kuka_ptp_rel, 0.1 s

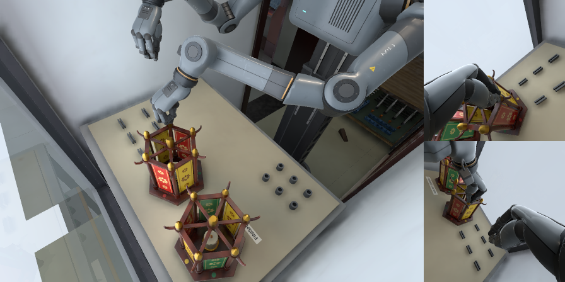R joints 22 31 2 114 45 -95 -6, 571 -269 338, 0 1 -100, 87 50 0, 0, tips 17 41 123, 24 53 125, 6 50 124, -13 41 61. L joints 56 11 -57 76 23 -78 63, 635 -90 244, -4 -1 -100, -100 7 4, 0, tips 17 -40 123, 24 -52 125, 6 -46 121, -13 -41 62. Torso joints 800. Base. Camera 827 353 748, -39 -47 -79, -80 60 4

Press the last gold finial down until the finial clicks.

R: PTP_REL {A1 -0.39, A2 -0.01, A3 0.18, A4 0.89, A5 -0.01, A6 -0.27, A7 0.23}
R: GRIP(2.8)
R: SET_thumb({thumb_x -0.1, thumb_y -8.4, thumb_z 1.0})
R: SET_index({index_x 0.5, index_y 8.1, index_z 0.9})
R: SET_middle({middle_x 0.0, middle_y 8.4, middle_z 1.2})
R: SET_ring({ring_x 0.1, ring_y -0.7, ring_z 1.9})
L: PTP_REL {A1 0.04, A2 0.56, A3 0.74, A4 2.09, A5 -0.06, A6 -1.50, A7 0.02}
L: SET_thumb({thumb_x -0.2, thumb_y 2.6, thumb_z 0.6})
L: SET_index({index_x 0.1, index_y -2.4, index_z 0.6})
